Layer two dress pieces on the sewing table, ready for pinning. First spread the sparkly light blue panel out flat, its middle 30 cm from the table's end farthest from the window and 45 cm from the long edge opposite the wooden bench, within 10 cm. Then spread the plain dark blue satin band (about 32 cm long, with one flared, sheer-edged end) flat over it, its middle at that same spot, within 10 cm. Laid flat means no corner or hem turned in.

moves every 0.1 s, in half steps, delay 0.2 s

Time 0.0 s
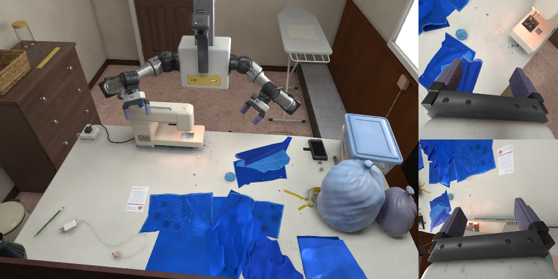C543 R415719521521577440404526500094e358728599 L550741545437568462449501586094e623764605

hold
R500496500 L500496500
R500488500e500486500 L500486500e500486500
R500474500e499474502 L500474500e499472502
R500462500e499462502 L500464500e500462503
R500454500e501456498 L500454500e500456497
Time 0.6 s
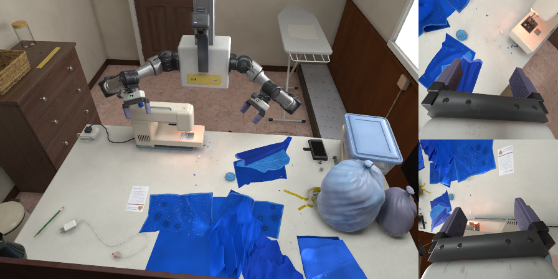C543 R415717521521577440404526500094e358727599 L550739545437568462449501586094e623763604

R500448500e502452497 L500446500e500450493
R500450500e501454498 L501450498e501452496
R500456500e500458500 L501458498e501458498
R500462500e500462500 L500464500e500462500
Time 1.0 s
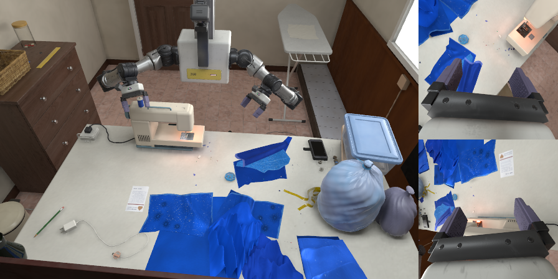C543 R415707521521577440404526500094e358718598 L550728545437568462449501586094e623753604

R500462500e500462500 L499462502e500462500
R500460500e500460500 L500460500e500460500
R500460500e500460500 L500460500e500460500
R500462500e500462500 L500462500e500462500
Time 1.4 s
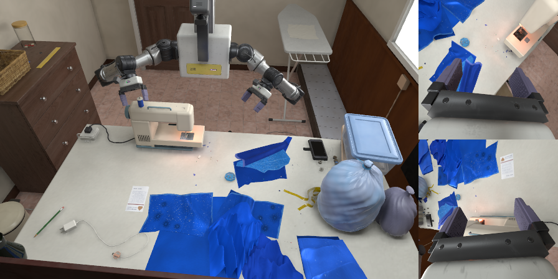C543 R415698521521577440404526500094e358709598 L550720545437568462449501586094e623744604

R500464500e500462500 L500464500e499464502
R500462500e500460500 L500462500e499462502
R500460500e500460500 L500458500e500458500
R500462500e500460500 L500462500e500460500
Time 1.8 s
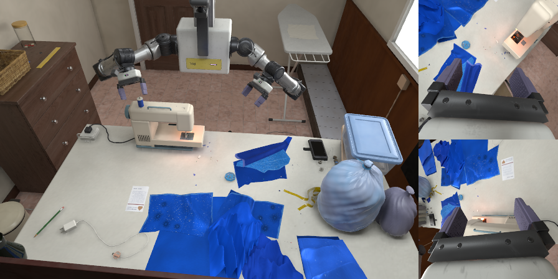C543 R415689521521577440404526500094e358700598 L550711545437568462449501586094e623736604

R500470500e499464502 L500470500e499466504
R500482500e498476503 L500482500e499476509
R500494500
hold
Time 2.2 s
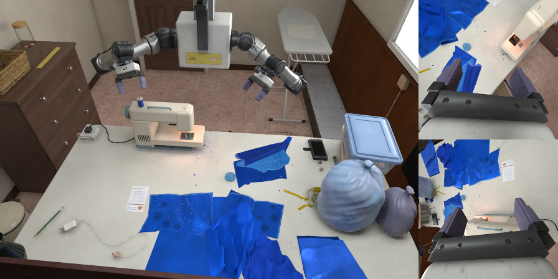C543 R415682521521577440404526499094e358692599 L550704545437568462449501586094e623727604

hold
hold
hold
B500501500
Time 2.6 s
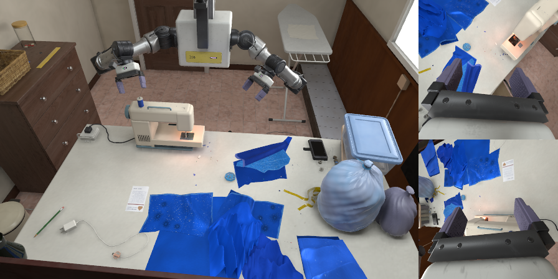C543 R415682521521577440404526500094e358690599 L550704545437568462449501586094e623726605

B500506499
B500515498
B500524498
B500532497
B500540496
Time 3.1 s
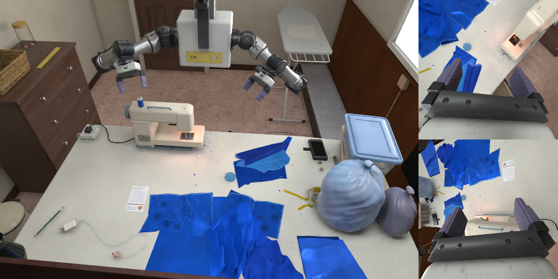C543 R417681521521577440403526500094e361690599 L552704544437568462449501586094e626726604

B500547495
B500553495
B499558494
B499563494
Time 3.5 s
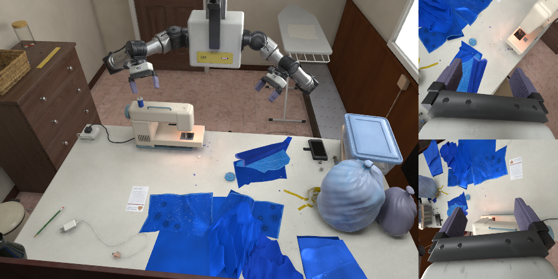C543 R432681520521577440404526501094e377690599 L568704542437568463450501587094e642726601

B499566493
B498568493
B498569493
B498569493
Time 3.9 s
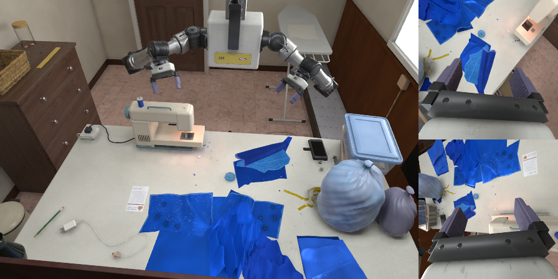C543 R457682519519577440404526503094e403690599 L593704538436568464452501588094e668726596

B497568493
B496566493
B497562494
B497558494
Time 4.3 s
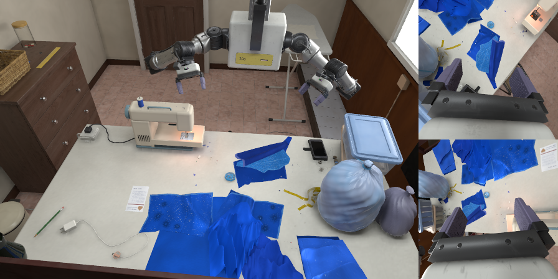C543 R485682518518577439404526505094e432690599 L621703534435568466454501589094e697726590

B496553495
B497547495
B498541496
B497533497
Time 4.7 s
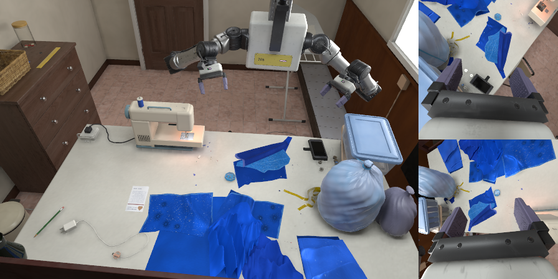C543 R508681518517577439404526507094e457690599 L645703531435568467455501589094e722726586

B498524498
B499516498
B499508499
hold
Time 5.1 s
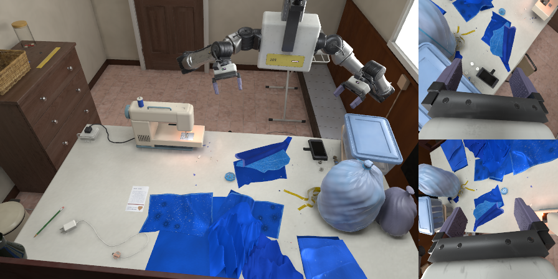C543 R522682517517577439404526508094e472690599 L659703529434568468456501590094e736726583

hold
hold
hold
hold
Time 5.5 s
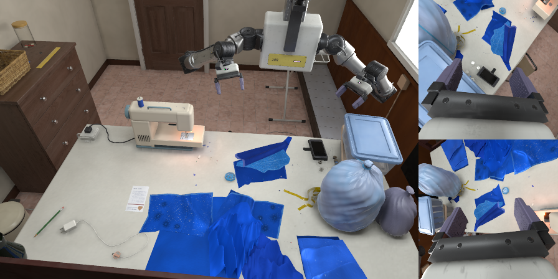C543 R524682517516577439404526508094e474690599 L660703529434568468456501590094e738726583

R513518506499498502494
R524540512498494503484
R537562516497492508500
R548576522496492509474
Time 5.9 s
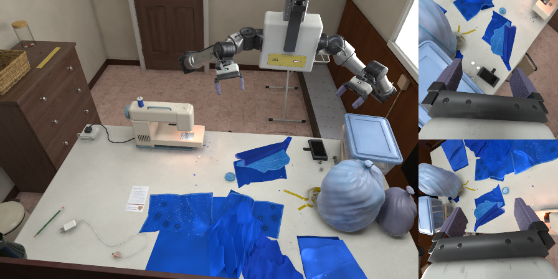C543 R525683518516577439404526507094e474691600 L660703529434568468456501590094e738726583

R552582524494490508500
R552584524496488509472
R553584525496488509500
R554584523494490508480
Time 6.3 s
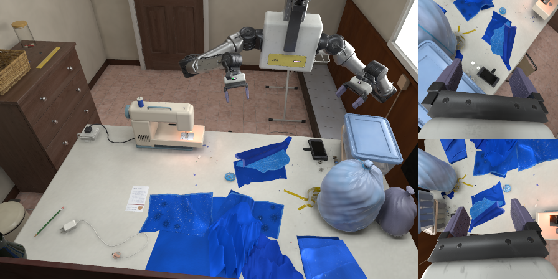C543 R534699522516576437402520500076e474698602 L660703529434568468456501590094e738726583

R552586524497490508500
R552586524497488508487
R548586522496488509500
R545590519496490509500
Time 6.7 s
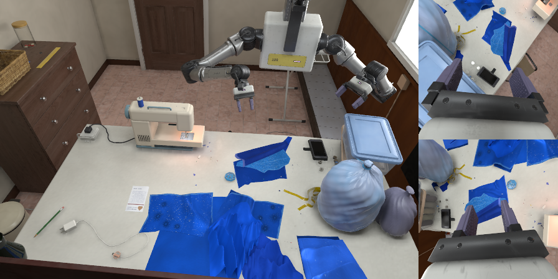C543 R546717527516575436401513491047e476707603 L660703529434568468456501590094e738726583

R542592520495492507500
R541592519497494505500
R536594518499496504500
R533596516499496504500
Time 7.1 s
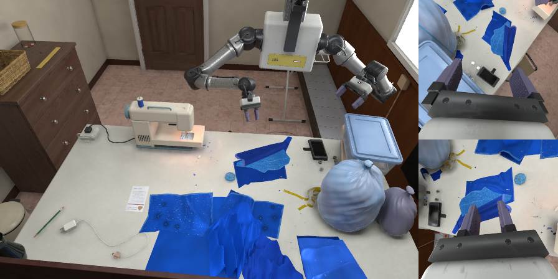C543 R556737532516574435402507483036e480718604 L660703529434568468456501590094e738726583

R530596513498494503500
R528596512498494503500
R527594514498496503500e529552521
R525586513498496503500
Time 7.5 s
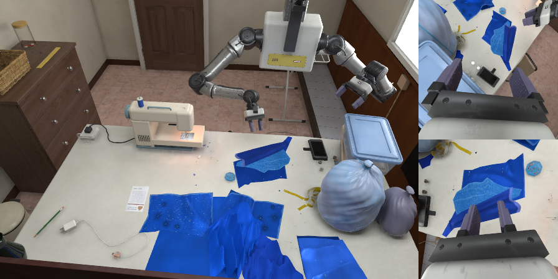C543 R563758535516574434402503480036e486729607 L660703529434568468456501590094e738726583

R522566511
R513544506499498502500
R506522502
hold
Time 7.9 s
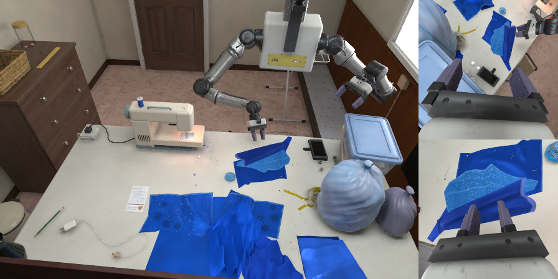C543 R569776538516573434403501477036e491739611 L660703529434568468456501590094e738726583

R500500500
hold
R499504502
R497522500500498500500
R495542497500494500500
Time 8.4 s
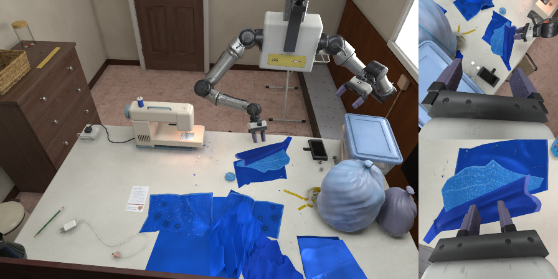C543 R570779538516573433403500476036e492740611 L660703529434568468456501590094e738726583

R493554495500492500500
R493556495500492500500
R495546497500494500500
R498532499
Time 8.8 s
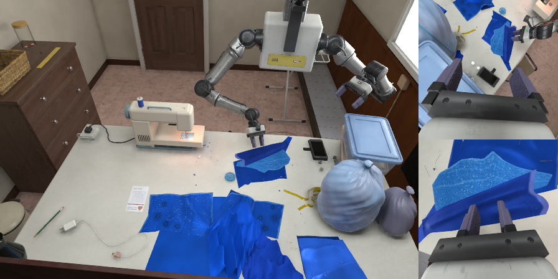C543 R569789537519573434404500472036e493741613 L660703529434568468456501590094e738726583

R500524500
R502522501
hold
R499510502
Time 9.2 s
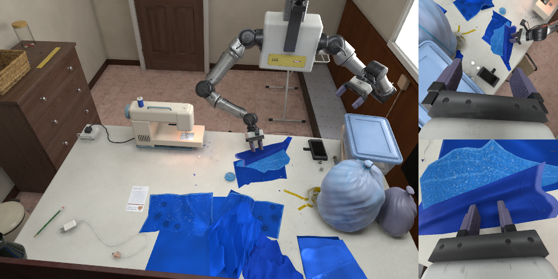C543 R568796537521573435405500470036e494743614 L660703529434568468456501590094e738726583

hold
hold
R494510515502504501500
R487508530502508501500
R481508541503510502500
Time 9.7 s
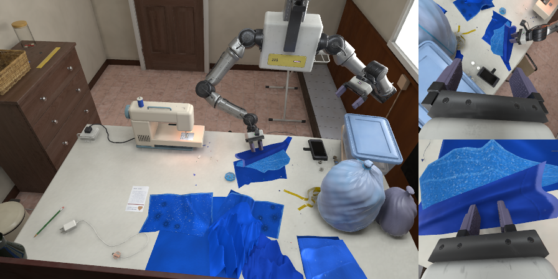C543 R568796537521572434405500470036e494743614 L660703529434568468456501590094e738726583

R479506544504510501500
R481498538504510501500
R485486528503508502500
R490468510
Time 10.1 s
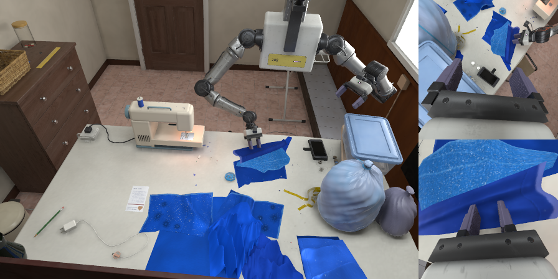C543 R565796543517573434403500476036e492743619 L660703529434568468456501590094e738726583

R492458490
R483466461498500499500
R472482436
R464494419496498499500
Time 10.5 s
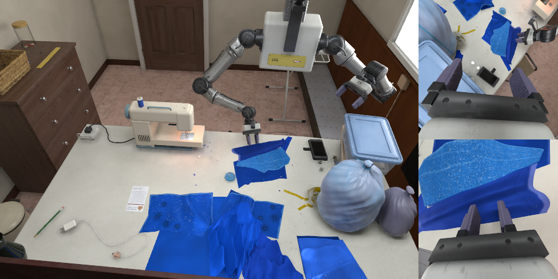C543 R563790546514574434402500479036e489741620 L660703529434568468456501590094e738726583

R460498411
R458500410496498499500
R461500416496498499500e507486466
R472500436e508490474
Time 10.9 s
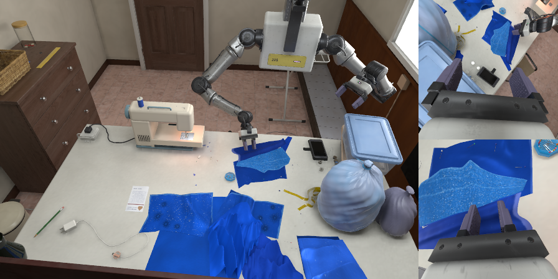C543 R555788530515572432402500479036e488737613 L660703529434568468456501590094e738726583

R481500457498498499500e507492480
R491500479
R496500495
hold
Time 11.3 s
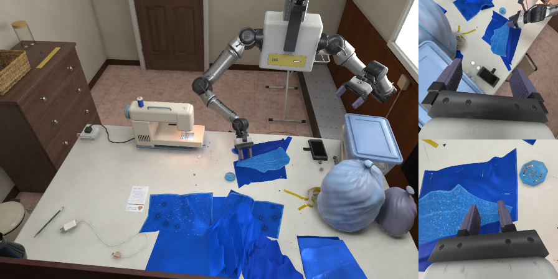C543 R549788515516571431403500477036e490734606 L660703529434568467456501590094e738726583

hold
R502514494
R504528488
R504528491
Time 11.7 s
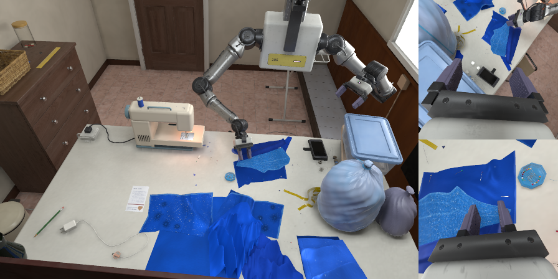C543 R548788514516570431403500477036e490734606 L660703529434568468456501590094e738726583

R501522496
R498520499
R500518500499500502464
R500514500
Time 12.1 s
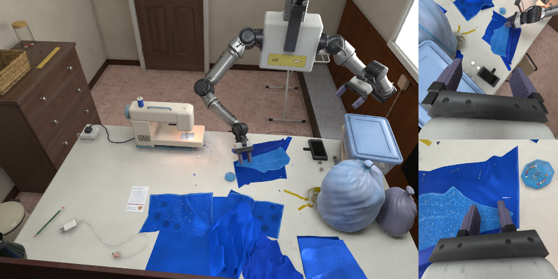C543 R549793512516570431403500477036e493736605 L660703529434568468456501590094e738726583

hold
hold
R499506502
hold
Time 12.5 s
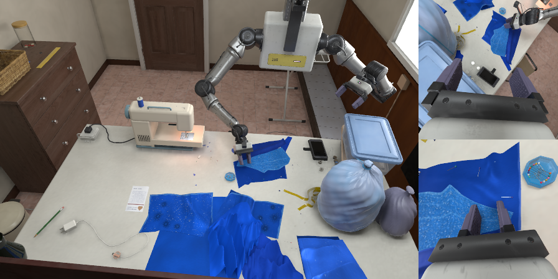C543 R549795512516570430403500477029e494737605 L660703529434568468456501590094e738726583

hold
hold
hold
hold
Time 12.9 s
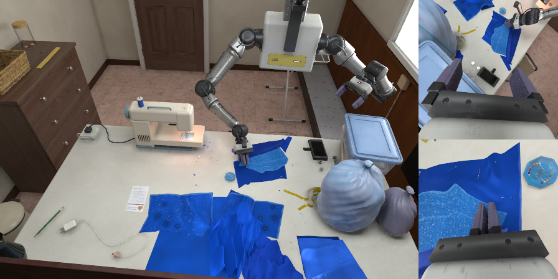C543 R549796512516570430403499477006e494737605 L660703529434568468456501590094e738726583

R503484500
R508456499500500500500
R515426493
R519408491
R523400492
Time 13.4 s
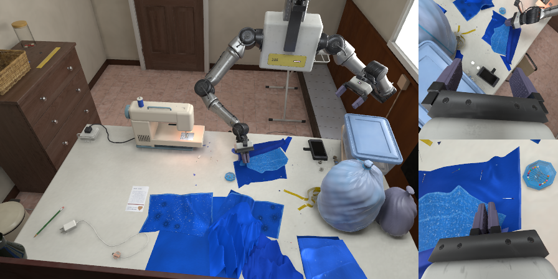C543 R550791512516570430403499477005e493736604 L660703529434568468456501590094e738726583

R523398492500498500500
R521398491
R518398488e494466474
R514400483498498499500
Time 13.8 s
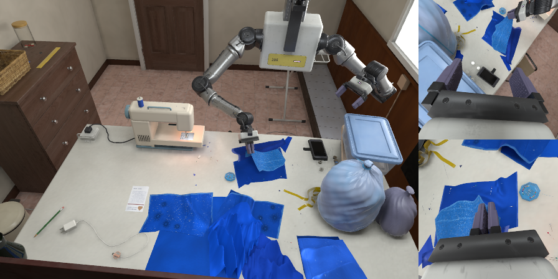C543 R555770510516570430403499476005e489728600 L660703529434568468456501590094e738726583

R512400479
R507398473498498499500
R503400468498498499500
R498402464
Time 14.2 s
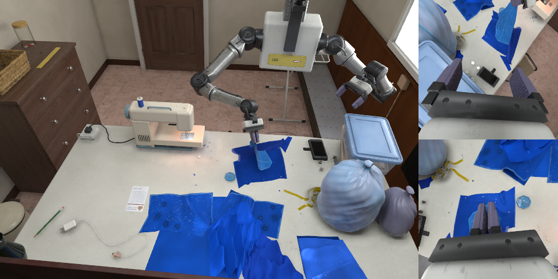C543 R558748507518569430403499475005e488719593 L660703529434568468456501590094e738726583

R495404462497498500500
R492408460496498499500
R492416463
R495434472498500499500
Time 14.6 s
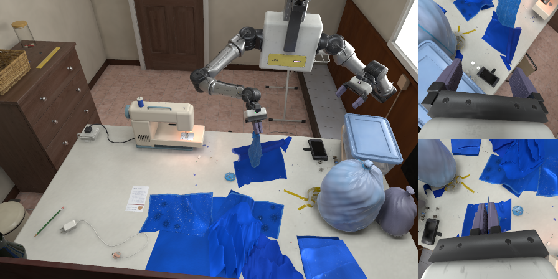C543 R558726499519568429403499474005e489708586 L660703529434568468456501590094e738726583

R497454480
R497478490
hold
hold
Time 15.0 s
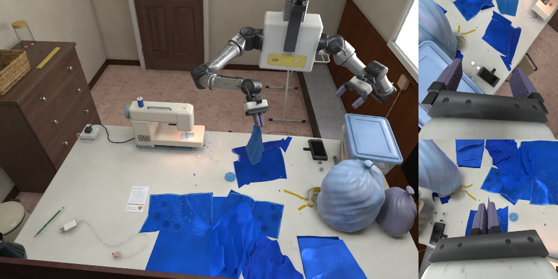C543 R556711493520567428404500473005e490700581 L660703529434568468456501590094e738726583

hold
hold
R500500500
hold
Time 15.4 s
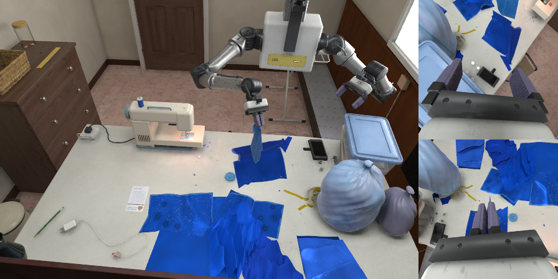C543 R556710493520567428404500474005e490700581 L660703529434568468456501590094e738726583

hold
hold
hold
hold
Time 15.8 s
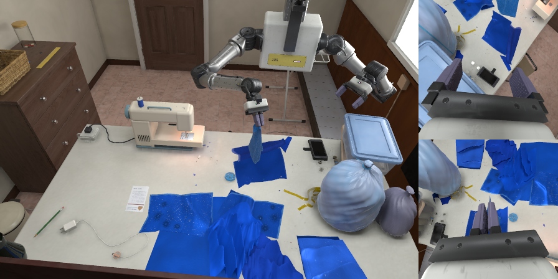C543 R556710493520567428404500474005e490700581 L660703529434568468456501590094e738726583

B500499500
B500495500
B501490501
B502483502
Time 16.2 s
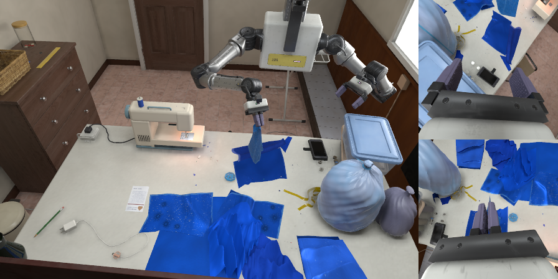C543 R556710493520567428404500474005e490700581 L660703529434568468456501590094e738726583

B502477502
B502471502
B503465503
B503459504
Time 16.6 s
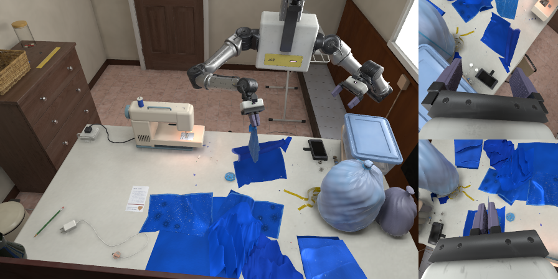C543 R550710493520567428404500473005e484700581 L654703530434568467456501590094e732726584

B503454505
B504450505
B504445505
B503441505
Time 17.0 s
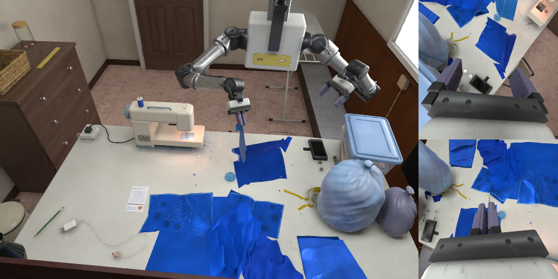C543 R534710494521567429404500472005e467700581 L638703532435568467455501589094e715726587

B503438505
B504435506
B504432507
B503430507
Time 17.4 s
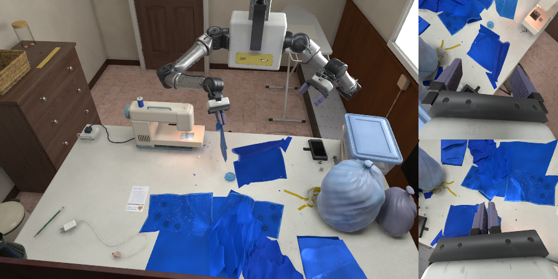C543 R511710496522567429404500471005e443700582 L614703536435568466454501589094e690726591

B503429506
B503428506
B502428507
B501428507
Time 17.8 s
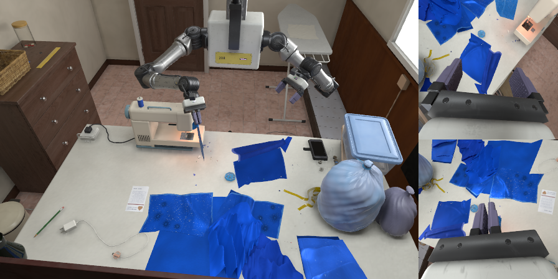C543 R484710497523567429405500469005e414700582 L586704539436568464452501588094e661726597

B501429506
B502430506
B501432506
B500435506
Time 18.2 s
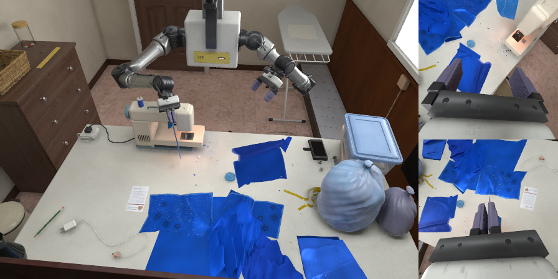C543 R455710500525567430406500467005e383700583 L557704543437568463450501587094e631726602

B500439506
B500443505
B500446505
B499450505
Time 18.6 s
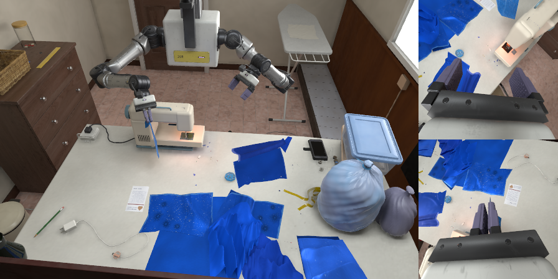C543 R429710501526567430406500465005e356700583 L530704547437568462448501586094e603726607

B499456504
B499461503
B499466503
B500472503
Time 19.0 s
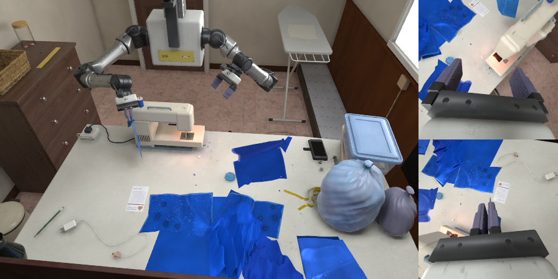C543 R409710503527567431407500464005e335700583 L509704550438568461447501585094e582726611

B500479502
B499485501
B499491501
hold
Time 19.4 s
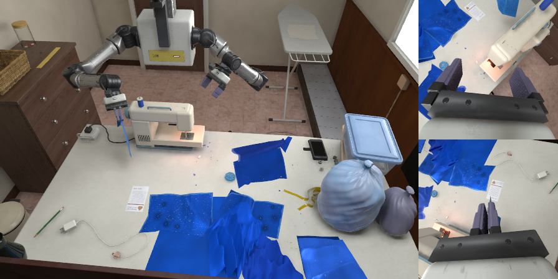C543 R398710503527567431407500463005e323700584 L497704551438568460447501585094e569726613

hold
hold
hold
hold
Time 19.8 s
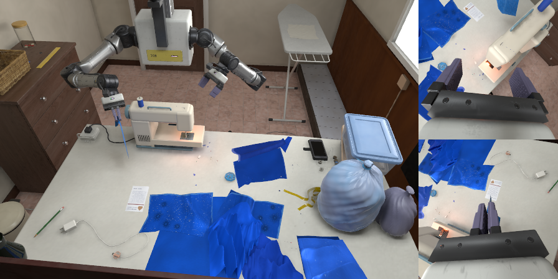C543 R396710504528567431407500463005e321700584 L496703552438568460446501584094e567726614

hold
hold
hold
hold
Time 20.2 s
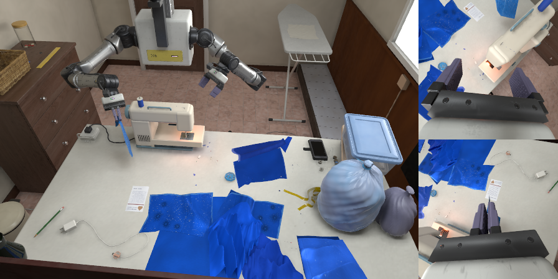C543 R396710504528567431407500463005e321700584 L496703552438568460446501584094e567726614

hold
hold
hold
R508512481500506500500
